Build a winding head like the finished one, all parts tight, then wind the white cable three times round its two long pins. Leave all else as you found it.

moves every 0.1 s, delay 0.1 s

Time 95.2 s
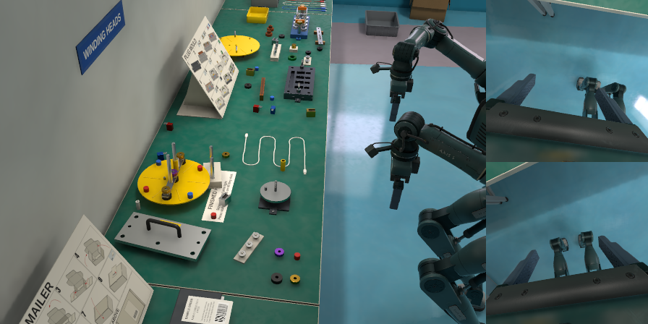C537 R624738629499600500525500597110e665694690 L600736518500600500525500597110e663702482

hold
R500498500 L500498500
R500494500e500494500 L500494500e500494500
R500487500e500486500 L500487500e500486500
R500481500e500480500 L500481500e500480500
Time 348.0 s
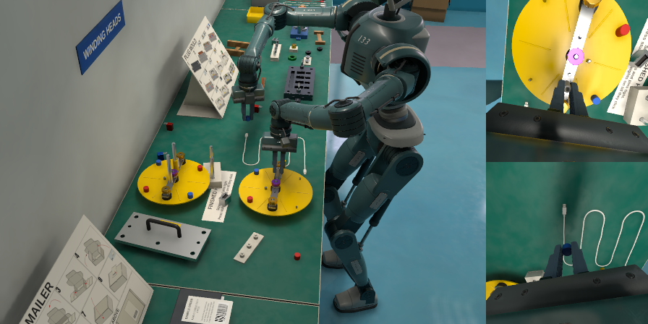C537 R500761651499600500598501518017e526690719 L525768583498598482401500512011e564687534

hold
hold
L501507499
Re500501500 L501500499e501496499
L501498499
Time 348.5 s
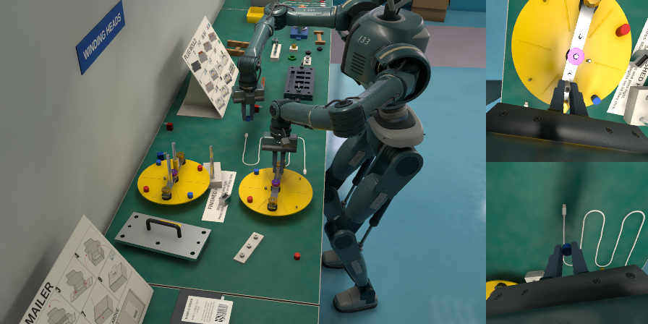C537 R500761651499600500598500518017e526690719 L525768583498598482401500512011e564686534

hold
hold
hold
R502495491500498500500 L500499500
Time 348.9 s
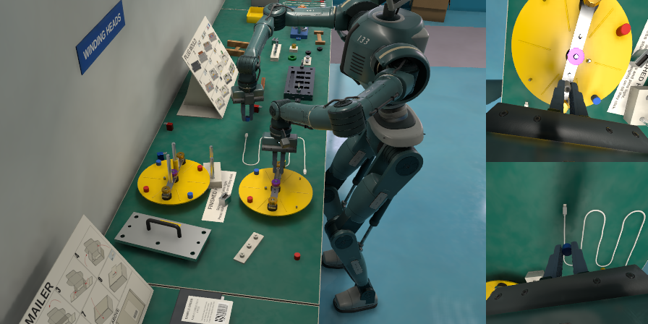C537 R499761651500600500598500518017e526690719 L525768583498598483401500512011e565686534

R503490483500497500500 L500500500500500500514
R502491485
R500497494
hold
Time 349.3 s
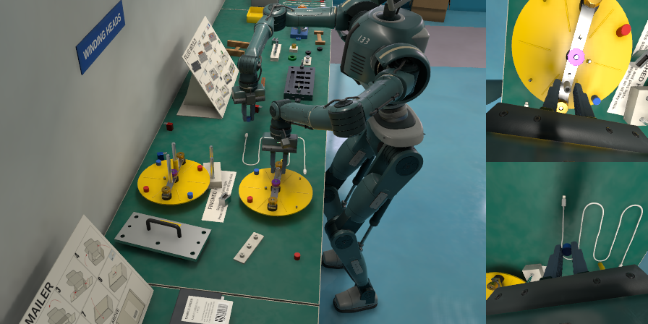C537 R500758646500600500598500520017e525689715 L525768583498598483401500512025e565686534

L500497501
L500483502
L497470503500498500507
L483470497502490500500
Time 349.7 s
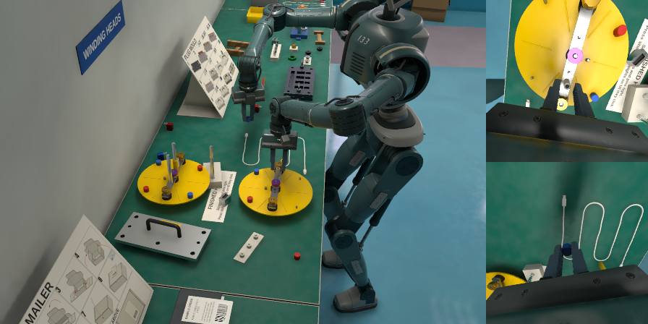C537 R500758646500600500598500520017e525689715 L525764584498598483401500512025e565685534

L468480488505481501500
L458491480507476502500
L455498477507474502500
L454502477507474501500
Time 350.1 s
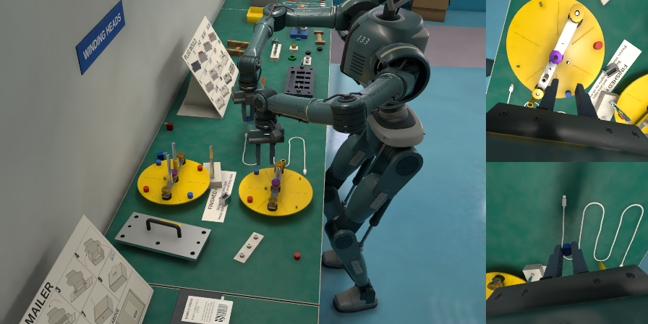C537 R500758646500600500598500520017e525689715 L509756577501600491402499479032e564683534

L455504478507475502500e487504511
L464511482505480502500e487508511
L475515487503486502500e490509509
L488513494502493501500
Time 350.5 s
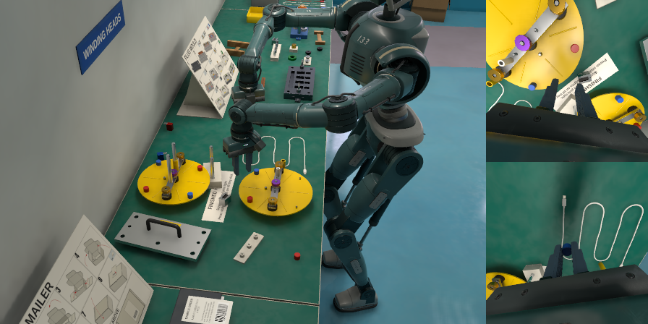C537 R500758646500600500598500520017e525689715 L495759570501600499412500453032e560685538

L495505498
L500501500
hold
B500501501
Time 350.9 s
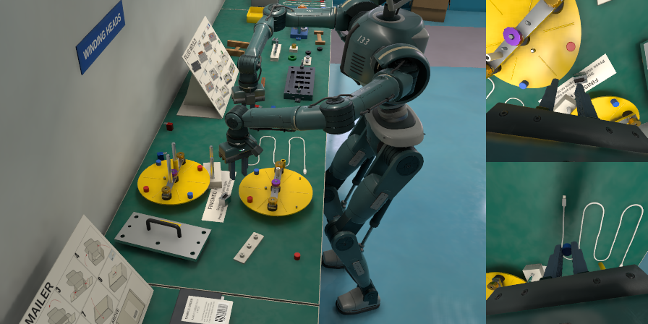C537 R500758646500600500598500520017e525689715 L493761569500600500414500450032e559687539

B500504510
B499511526
B498519545
B497525558
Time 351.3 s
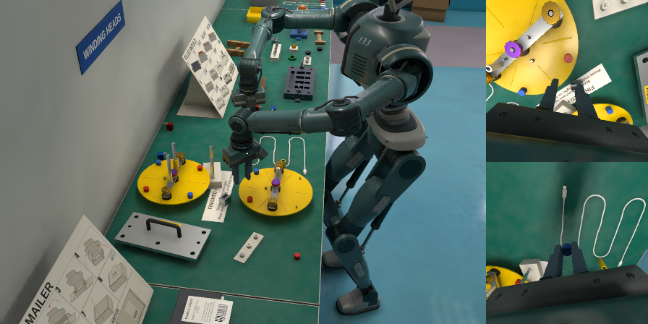C537 R501758634500600500596500527017e522689705 L499761557500600500417500444032e568687531

B497526563
B497525561
B498521552
B498516537
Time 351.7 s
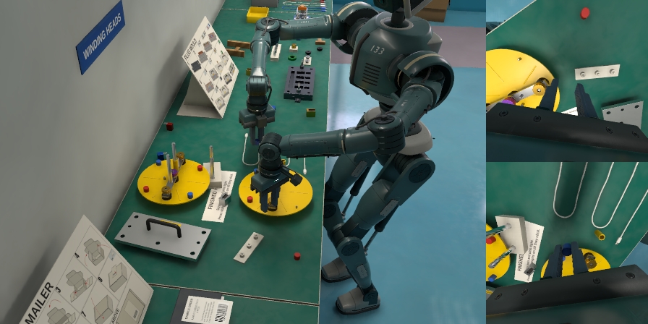C537 R509758603500600500590500543017e517689676 L520761527500600500428500431032e592687513

B499508519
B501504512
B504507522
B506514541
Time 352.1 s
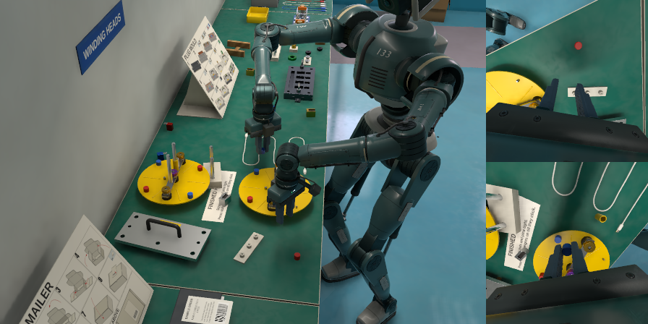C537 R511758596500600500588501547017e516689670 L526761520500600500431500427032e598687510

B507521556
B508524563
B508524561
B507519552
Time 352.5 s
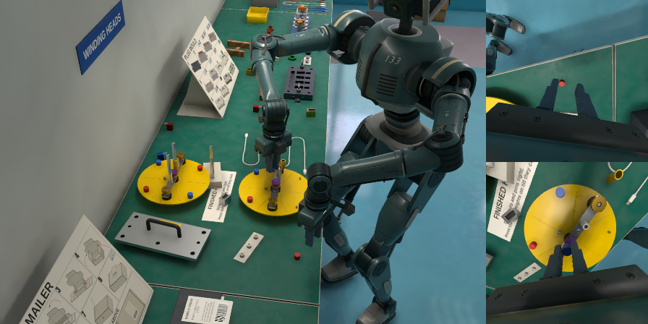C537 R522758565500600500578500563017e513689638 L550762493500600500446500416032e623687496

B505514538
B503506519
hold
hold
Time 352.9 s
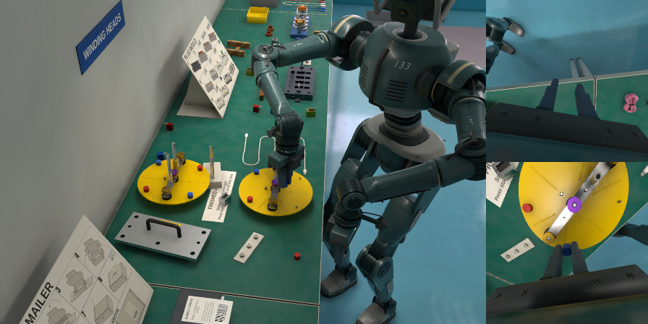C537 R527758553499600500573500568017e513689626 L561762484500600500452500412032e633687493

hold
hold
hold
hold
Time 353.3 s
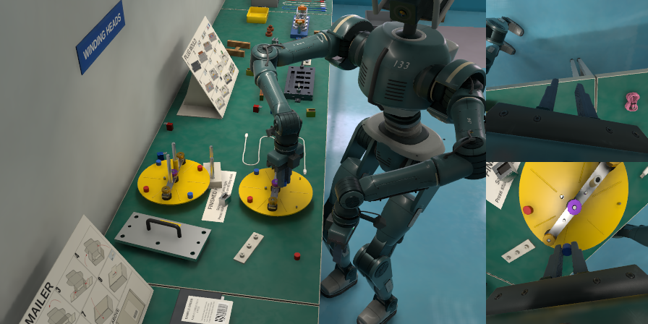C537 R527758554500600500573500568017e513689626 L560762484500600500452500412032e633687493

R510512495500498500500
R521523489500497500500
R525528488500496500500
R520523490500497500500
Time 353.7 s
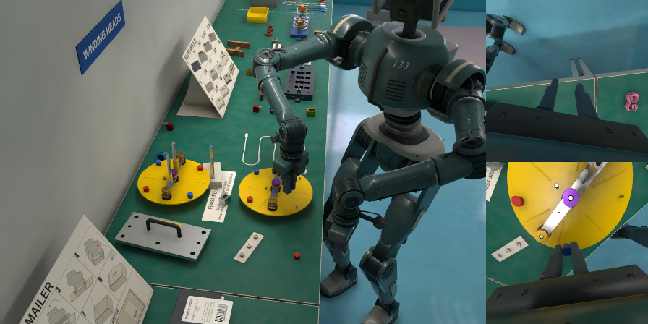C537 R532764551500600500571500570017e514692623 L560761484500600500452500412032e633687493

R512514494
hold
hold
hold
hold
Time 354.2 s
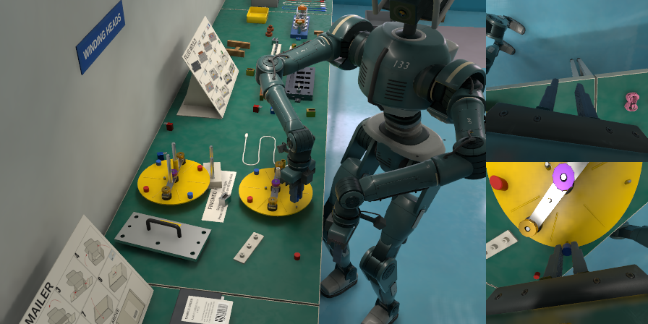C537 R536769549500600500570500571017e517695619 L560761484500600500452500412032e633687493

R502506497
R504512494
R503512496
R500508500
R499506503
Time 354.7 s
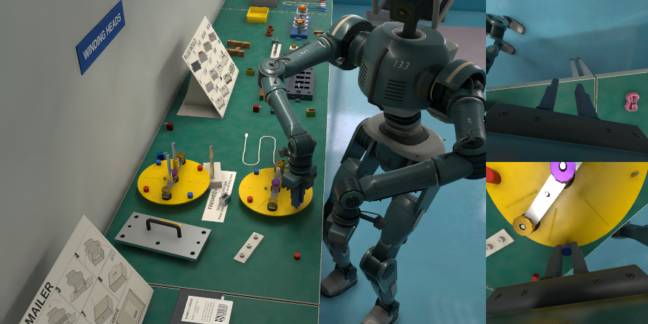C537 R538773548500600500570500571017e519698617 L560762484500600500452500412032e633687493

R499506503
R499506501
R500505500
R500503500
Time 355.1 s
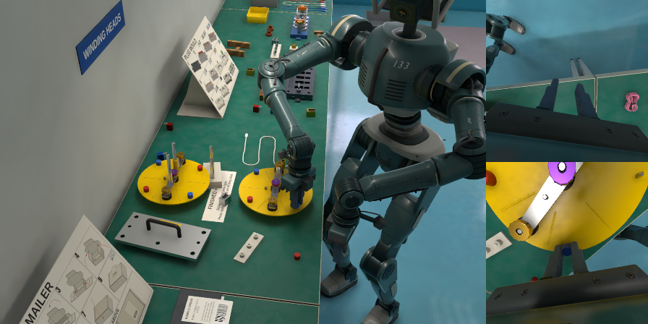C537 R537775548500600500570500571017e519699618 L560761484500600500452500412032e633687493

hold
hold
R500501500
R500502500500499500514
hold
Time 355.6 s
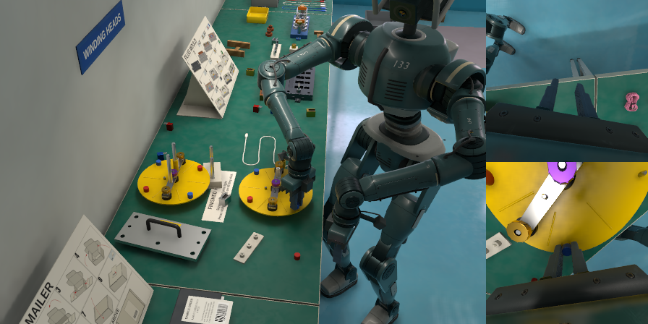C537 R537776548500600500570500571017e519699618 L560761484500600500452500412032e633687493

hold
hold
R500498500
R500491500
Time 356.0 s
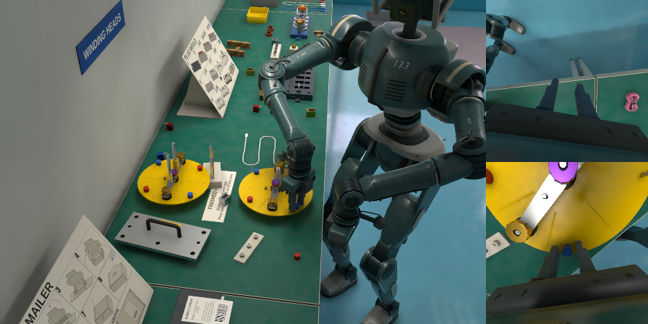C537 R537776548500600500569500572031e519699617 L560761484500600500452500412032e633687493

R500485500
R500488500
hold
hold
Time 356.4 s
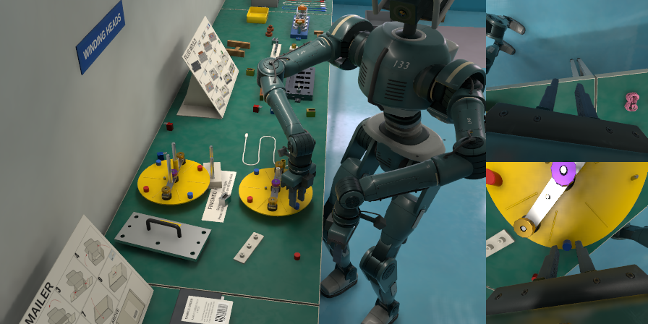C537 R537772548500600500569500572031e518697618 L560761484500600500452500412032e633687493

R500500500500500500476
hold
hold
hold
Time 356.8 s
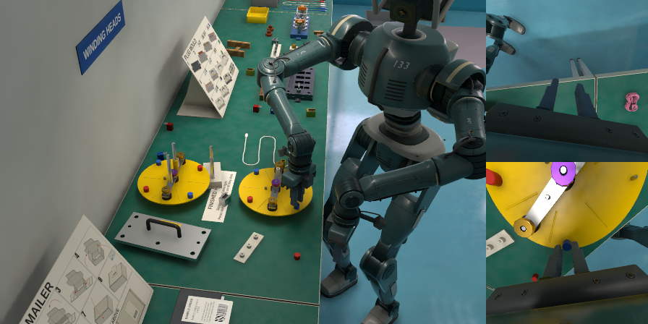C537 R537772548500600500569500572009e518697618 L560761484500600500452500412032e633687493

hold
hold
R500501500
R500505500
R500510500
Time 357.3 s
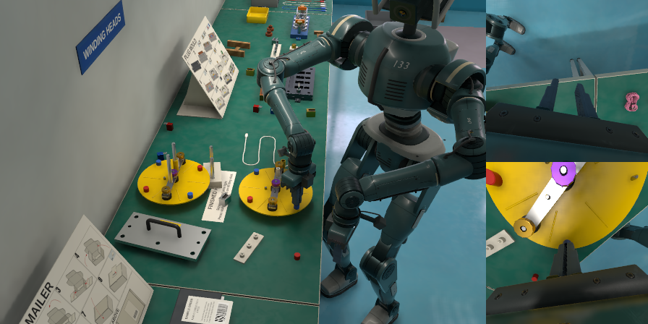C537 R537773548500600500569500572003e518698618 L560761484500600500452500412032e633687493

R500513500
R500515500
R500516500
R500514500
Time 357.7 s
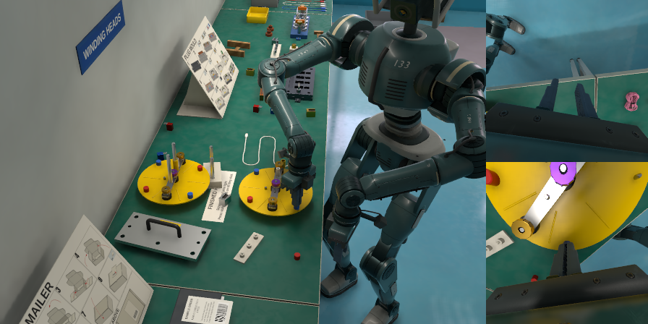C537 R537773548499600500569501572003e519698618 L561761485500600500452500412032e633687493

R500506500
R500497500500500500528
R500495500
hold
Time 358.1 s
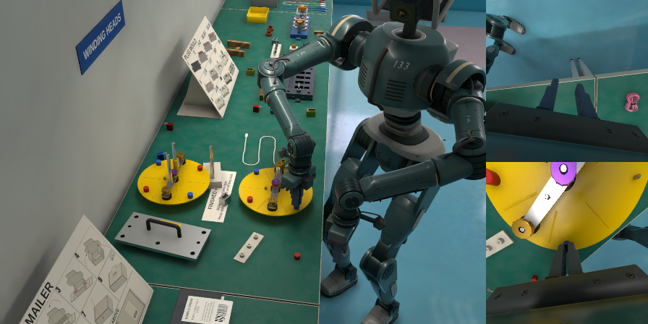C537 R537773548500600500569500572015e518698618 L560762484500600500452500412032e633687493

hold
hold
hold
R500501500
R500508500
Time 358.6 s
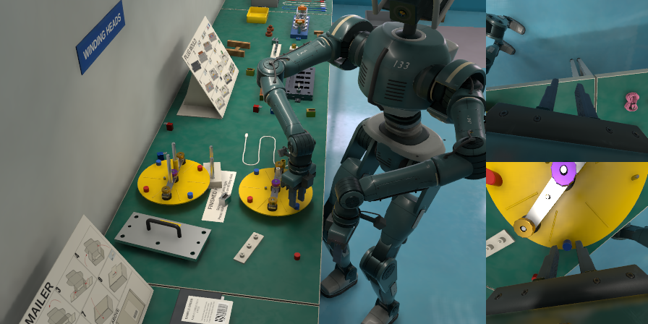C537 R537772548499600500569501572031e518697618 L560761484500600500452500412032e633687493

R500515500
R500512500
hold
hold
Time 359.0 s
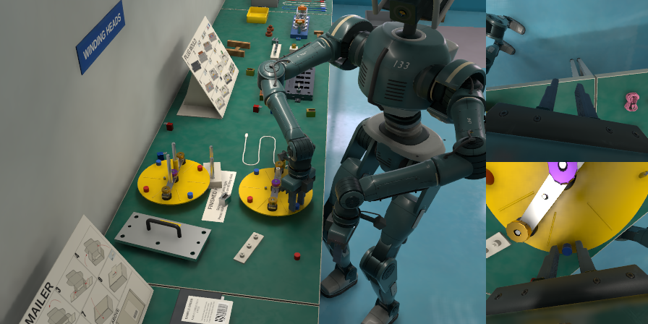C537 R537776548500600500569500572031e519700618 L560761484500600500452500412032e633687493

R501500500500500500469
hold
R500500500
hold
